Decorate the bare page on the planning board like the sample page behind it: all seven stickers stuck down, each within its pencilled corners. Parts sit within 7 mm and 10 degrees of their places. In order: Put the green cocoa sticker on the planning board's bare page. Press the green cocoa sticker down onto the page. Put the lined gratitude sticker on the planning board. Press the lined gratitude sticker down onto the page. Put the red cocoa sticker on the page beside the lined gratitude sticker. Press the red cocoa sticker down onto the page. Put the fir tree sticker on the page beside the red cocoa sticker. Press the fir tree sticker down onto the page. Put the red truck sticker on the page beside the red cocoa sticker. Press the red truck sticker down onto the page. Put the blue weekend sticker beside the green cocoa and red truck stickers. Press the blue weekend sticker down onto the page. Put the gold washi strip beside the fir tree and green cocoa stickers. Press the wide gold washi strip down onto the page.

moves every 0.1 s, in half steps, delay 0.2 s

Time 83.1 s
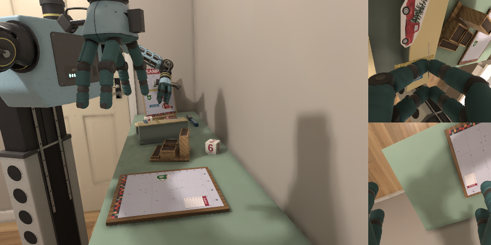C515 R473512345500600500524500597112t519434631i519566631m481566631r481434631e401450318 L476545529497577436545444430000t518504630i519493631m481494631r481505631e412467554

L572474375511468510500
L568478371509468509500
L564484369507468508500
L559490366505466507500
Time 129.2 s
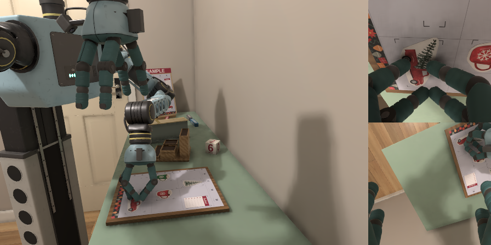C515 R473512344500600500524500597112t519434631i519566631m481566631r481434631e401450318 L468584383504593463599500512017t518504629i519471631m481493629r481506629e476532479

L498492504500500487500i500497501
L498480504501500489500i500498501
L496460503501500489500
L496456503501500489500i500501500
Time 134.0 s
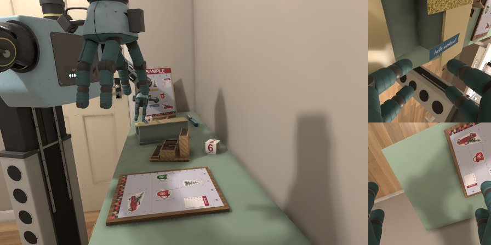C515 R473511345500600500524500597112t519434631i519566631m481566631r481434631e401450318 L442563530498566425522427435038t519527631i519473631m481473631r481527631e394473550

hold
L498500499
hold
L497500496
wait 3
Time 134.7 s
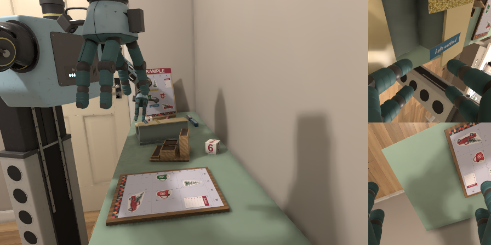C515 R473512345500600500524500597112t519434631i519566631m481566631r481434631e401450318 L442563530498566425522427435038t519527631i519473631m481473631r481527631e394473550

hold
L506510483t500495500i500505500m500506500r500494500
L511518468500498500500
L514520458t500495500i500505500m500506500r500494500
L512514461t500495500i500505500m500506500r500494500
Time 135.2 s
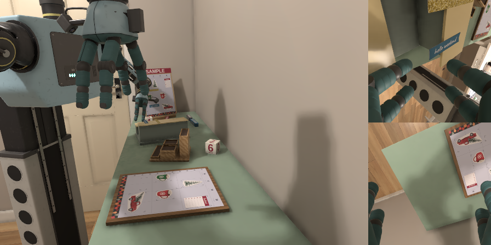C515 R473512345500600500524500597112t519434631i519566631m481566631r481434631e401450318 L442564528498566425522427435034t519525631i519475631m481475631r481525631e394473550

L508506475t500495500i500505500m500506500r500494500
L503502484t500495500i500505500m500506500r500494500
L501500494t500495500i500505500m500506500r500494500
L499498497t500495500i500505500m500506500r500494500
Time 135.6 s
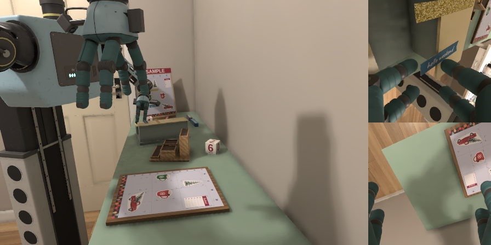C515 R473512344500600500524500597112t519434631i519566631m481566631r481434631e401450318 L445566523498566425523427436022t519518631i519480631m481482631r481518631e396474551

L498496499t500495500i500505500m500506500r500494500
L498494499t500495500i500505500m500506500r500494500
L498492499t500495500i500505500m500506500r500494500
L500492500t500495500i500505500m500506500r500494500
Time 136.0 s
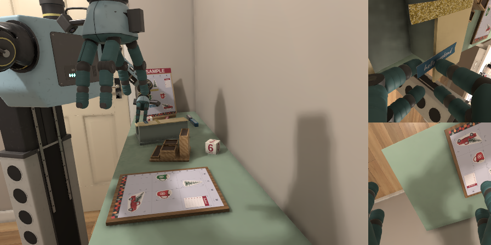C515 R473512345500600500524500597112t519434631i519566631m481566631r481434631e401450318 L445566522499566425523427436010t519512631i519486631m481489631r481511631e395474551

Lt500495500i500505500m500505500
L500496500t500496500i500505500
Lt500499500r500497499
Lt500496498i500506497m500508496r500491496
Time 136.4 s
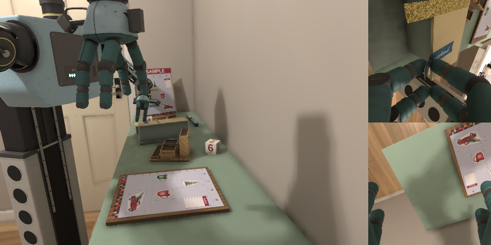C515 R473512344500600500524500597112t519434631i519566631m481566631r481434631e401450318 L445565522499566425523427436000t519507631i519491631m481493632r481507632e395473551

Lt500492496i500512494m500514493r500485493
Lt500489494i500516491m500518490r500481490
Li500515492
Li500515492
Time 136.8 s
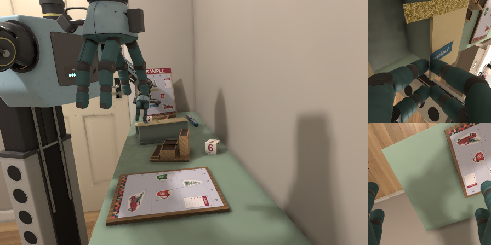C515 R473512344500600500524500597112t519434631i519566631m481566631r481434631e401450318 L445565522499566425523427436000t519506631i519493631m481494632r481506632e395473551

Lm500518491
hold
L497492501
L498478499
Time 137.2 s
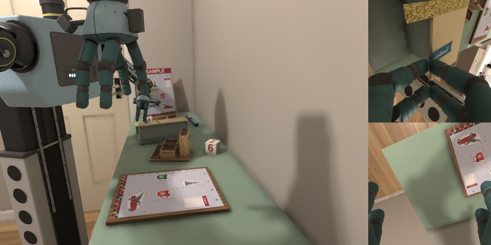C515 R473512345500600500524500597112t519434631i519566631m481566631r481434631e401450318 L445565522499566425523427436000t519505630i519493630m481495632r481505632e395473551

L504460495
L514442489
L536430475502500501500
L561424456504502502500
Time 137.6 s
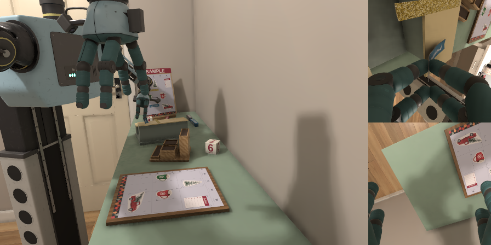C515 R473512345500600500524500597112t519434631i519566631m481566631r481434631e401450318 L446560522499566425523427435000t519505630i519493630m481495632r481505632e393470549

L583426438505504503500
L596434422508504502500
L599446410508504502500
L598454403510504503500
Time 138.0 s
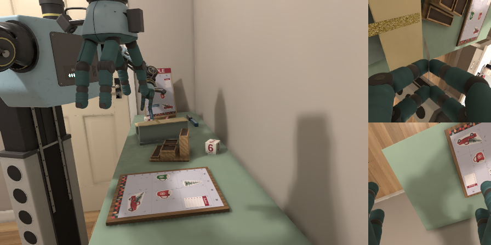C515 R473512344500600500524500597112t519434631i519566631m481566631r481434631e401450318 L457548514496569428522430432000t519505630i519493630m481495632r481505632e397467550

L594462394510504503500
L590468388510504503500e604532533
L583476380510504503500e615544529
L576482377511504501500
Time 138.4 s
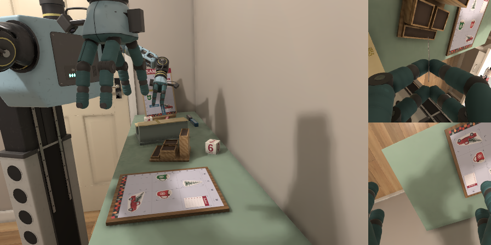C515 R473512344500600500524500597112t519434631i519566631m481566631r481434631e401450318 L473542497492573433522435427000t519505630i519493630m481495632r481505632e411469555

L568488371511504501500
L558494363511504501500
L547500358511504501500
L537506356511504501500
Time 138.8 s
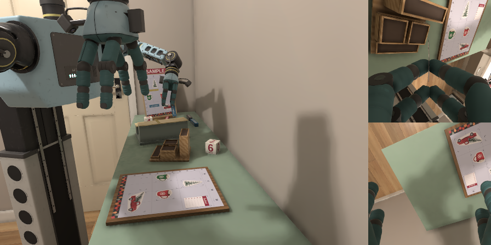C515 R473512344500600500524500597112t519434631i519566631m481566631r481434631e401450318 L485540477488578438520441422000t519505630i519493630m481495632r481505632e433479557

L524514356511504501500
L511520354513504502500e641600420
L499526355513504502500
L488530356513506502500
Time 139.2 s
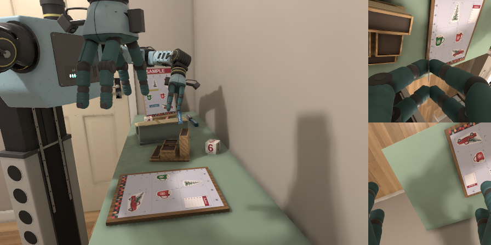C515 R473512344500600500524500597112t519434631i519566631m481566631r481434631e401450318 L490542454485582444519447417000t519505630i519493630m481495632r481505632e457496550

L477536360513506500500
L467542362513506500500
L457546365513506500500
L450552371511506501500
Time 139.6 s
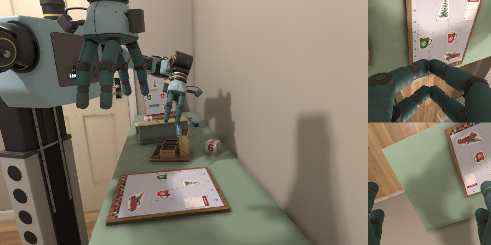C515 R473512344500600500524500597112t519434631i519566631m481566631r481434631e401450318 L488548432482586451517454413000t519505630i519493630m481495632r481505632e475508531

L440556377511504501500
L434558383511504501500
L427562389509504500500
L424568396509504500500
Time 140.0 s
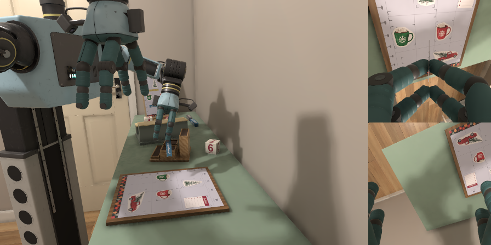C515 R473512344500600500524500597112t519434631i519566631m481566631r481434631e401450318 L479557411479588458514460409000t519505630i519493630m481495632r481505632e484516510

L423570416507504499500
L430568443507504499500
L445556480
L466540519503500499500
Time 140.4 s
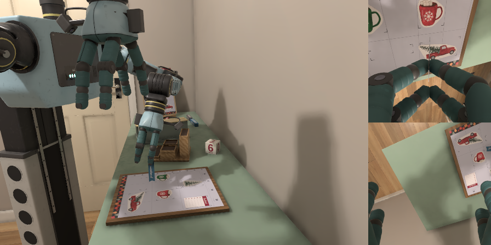C515 R473512344500600500524500597112t519434631i519566631m481566631r481434631e401450318 L467568396478590463512465407000t519505630i519493630m481495632r481505632e484522493

L480530546506500501500
L488524556514500503500
L492528554523500502500
L493532546531500504500
